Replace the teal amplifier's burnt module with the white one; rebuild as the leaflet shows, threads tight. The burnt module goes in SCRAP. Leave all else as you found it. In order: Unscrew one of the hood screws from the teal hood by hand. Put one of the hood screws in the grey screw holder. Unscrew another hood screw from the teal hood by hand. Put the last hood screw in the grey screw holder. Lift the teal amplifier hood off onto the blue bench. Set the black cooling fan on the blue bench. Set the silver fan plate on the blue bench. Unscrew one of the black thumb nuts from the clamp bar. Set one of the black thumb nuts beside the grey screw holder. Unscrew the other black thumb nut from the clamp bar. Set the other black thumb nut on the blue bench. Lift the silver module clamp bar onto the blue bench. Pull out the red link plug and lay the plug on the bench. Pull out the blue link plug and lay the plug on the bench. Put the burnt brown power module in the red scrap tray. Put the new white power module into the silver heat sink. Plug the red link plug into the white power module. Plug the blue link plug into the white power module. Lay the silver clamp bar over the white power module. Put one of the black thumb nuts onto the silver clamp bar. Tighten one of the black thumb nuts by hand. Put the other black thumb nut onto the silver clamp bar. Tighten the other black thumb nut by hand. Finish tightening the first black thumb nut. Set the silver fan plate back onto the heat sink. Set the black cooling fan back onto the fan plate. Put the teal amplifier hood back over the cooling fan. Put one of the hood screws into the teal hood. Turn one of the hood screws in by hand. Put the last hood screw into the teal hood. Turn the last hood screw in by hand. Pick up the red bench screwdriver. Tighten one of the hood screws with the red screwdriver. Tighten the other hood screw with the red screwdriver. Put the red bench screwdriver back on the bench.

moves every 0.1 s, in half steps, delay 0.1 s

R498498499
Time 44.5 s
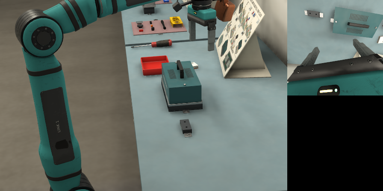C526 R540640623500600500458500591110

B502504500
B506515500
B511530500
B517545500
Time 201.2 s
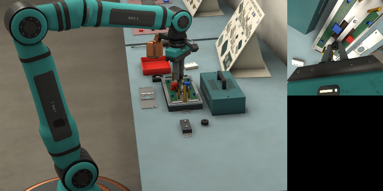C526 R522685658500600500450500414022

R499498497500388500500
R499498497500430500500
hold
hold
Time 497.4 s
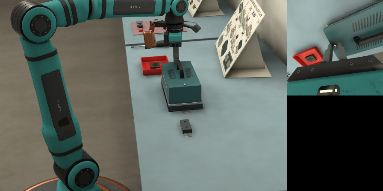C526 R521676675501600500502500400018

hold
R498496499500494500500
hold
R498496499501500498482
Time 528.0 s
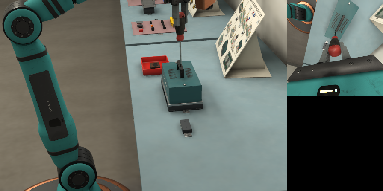C526 R523625636500600500565500576031

R493496541502368501500
R495496541502368501500
R495496541502370501500
R495496541500368500500
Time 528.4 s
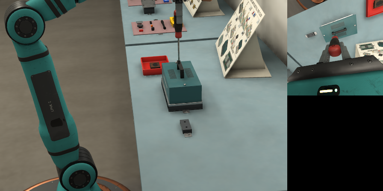C526 R523624643500600500491500600031

R495496541500368500500
R495496541502368501500
R496496540502370501500
R494496539502368501500
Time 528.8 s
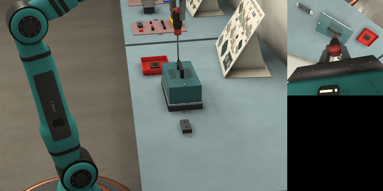C526 R522624650500600500423501564031

R495498537500368500500
R495498537500368500500
R496500533499368502500
R496498533499368502500
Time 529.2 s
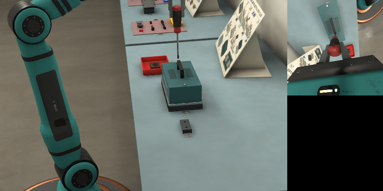C526 R522624657501600500401501490031

R495500531499368502500
R496500529500370500500
R496502524500370500500
R496502524500378500500
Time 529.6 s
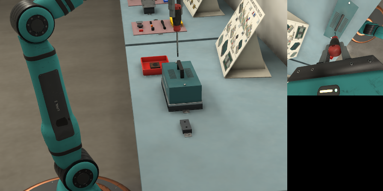C526 R521624662500600500437500422031

R496512533499406502500
R495522541499442502500
R496534533500474500500
R496536518
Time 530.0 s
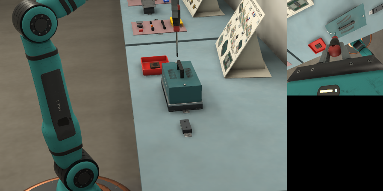C526 R521627668500600499485499401031

R497528503
R498516499
R498508499
R498502499500498500500
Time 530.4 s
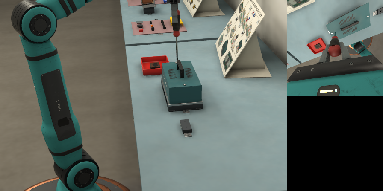C526 R521632670500600500487500401031

hold
hold
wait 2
R498498510
R497500521
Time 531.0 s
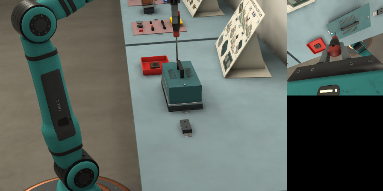C526 R521633670500600500488500401031

R496502529
R496504529
R496506518502500501500
R499508508
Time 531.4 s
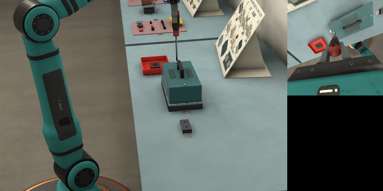C526 R520633674500600500488500401031

R499512502
R498512499500506500500
R498510499500540500500
R500506500500578500500
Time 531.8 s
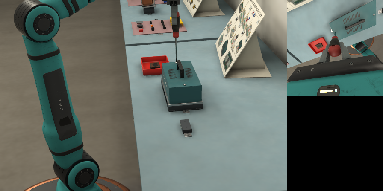C526 R520635675500600500487500401031

R500504500500608500500
R502504501500618500500
R502504501500620500500
R502504501500620500500
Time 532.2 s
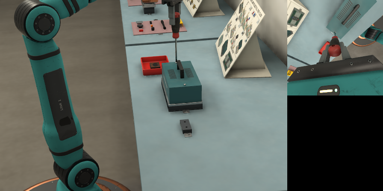C526 R521636675500600500439500421031

R501504498500620500500
R501504498500622500500
R501504498500622500500
R501504498500622500500
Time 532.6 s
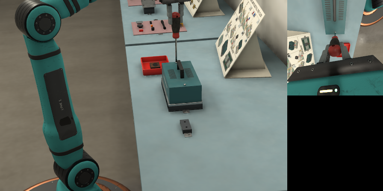C526 R521636675500600500402500481031

R501504498500620500500
R500504496500620500500
R500504496500620500500
R500504496500620500500
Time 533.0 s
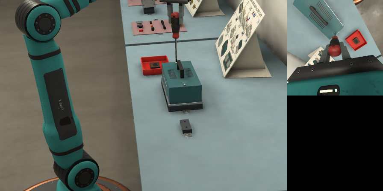C526 R522636675500600500414500550031

R499504497498622499500
R497504497498616499500
R497504497500582500500
R499504497500542500500
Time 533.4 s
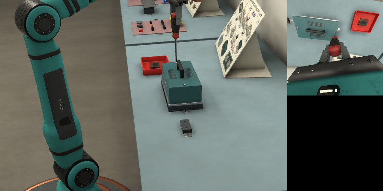C526 R522636675500600500467500595031

hold
hold
hold
R496504498500534500500
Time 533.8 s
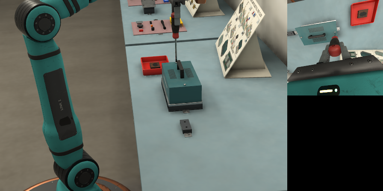C526 R522636675500600500485500599031

R497504497500566500500
R497504497500592500500
R497504497500598500500
R496504498500600500500
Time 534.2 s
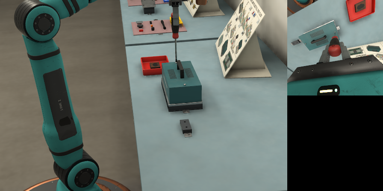C526 R522636674500600500513500599031

R496504498500594500500
R496504498500568500500
hold
hold
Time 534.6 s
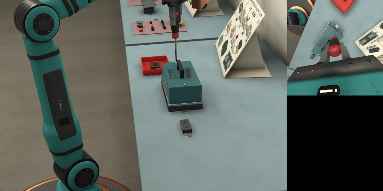C526 R521636674501600500561500579031

hold
hold
R498500499501494503500
R500496500501486503500
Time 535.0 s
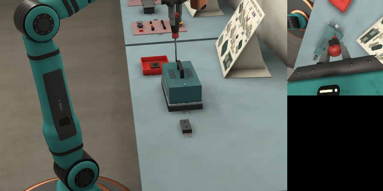C526 R521636674501600500564500577031

R498488499500486500500
R497478501500490500500
R492462508
R489454519502496501500
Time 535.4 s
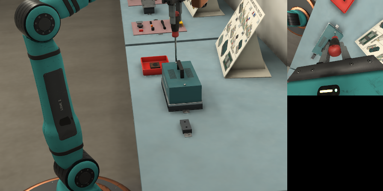C526 R521634674500600500558500581031

R480462539500488500500
R472474558500472500500
R465490574500436500500
R460498585502402501500
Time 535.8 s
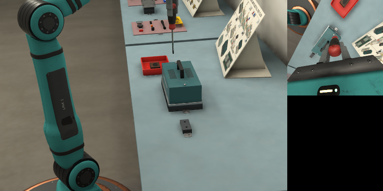C526 R518628682500600500550500587031

R455508598502378501500
R450516609502372501500
R447522616502376501500
R445524620502380501500
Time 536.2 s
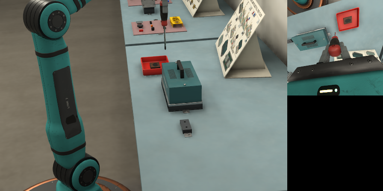C526 R511630699500600499483501599031

R443524619502384501500
R445524620502384501500
R445524620502384501500
R445526620502384501500
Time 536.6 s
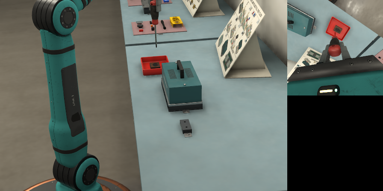C526 R502634720501600500423501564031

R445526620501384503500
R445524620501386503500
R445524620502386501500
R445524620502384501500
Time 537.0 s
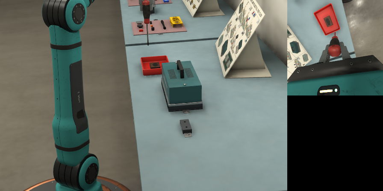C526 R493639741500600499400500501031

R446526618502384501500
R446524618500382500500
R447526616500380500500
R447526614500376500500
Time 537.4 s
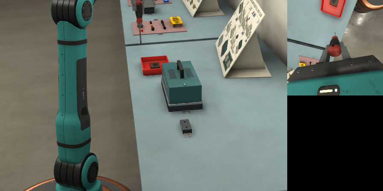C526 R484644762501600500423500436031

R451528605501372503500
R456530594501378503500
R463532580502406501500
R468534569500442500500
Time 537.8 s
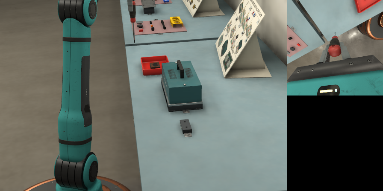C526 R476649780500600500486500401031

R475538552500474500500
R482536536
R490526517
hold
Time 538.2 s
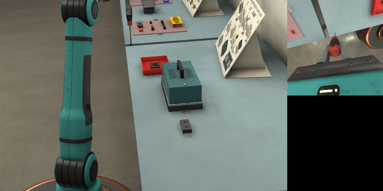C526 R472656790500600500504500400031

hold
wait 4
R500494496
hold
hold
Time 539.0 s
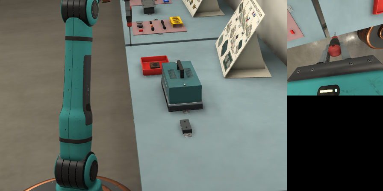C526 R471657790500600500504500400031

R498506495500500500508
R498514495
R497516497
R501510498
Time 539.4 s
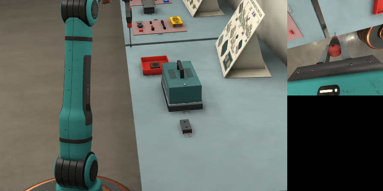C526 R471659789500600500504500400031

R509502500
R521500498
R533500499
R544502500
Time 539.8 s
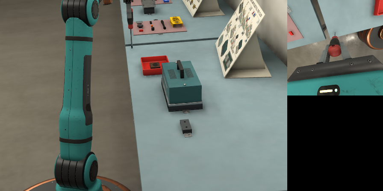C526 R473660790499600500504500400032

R556508501
R565514500
R574524502499500497508
R578534502
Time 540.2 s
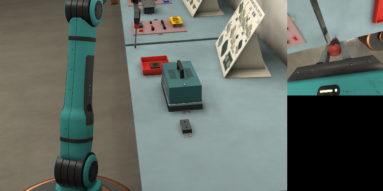C526 R483660790499600500504500400032

R580546502
R578556502
R574562502
R569562502
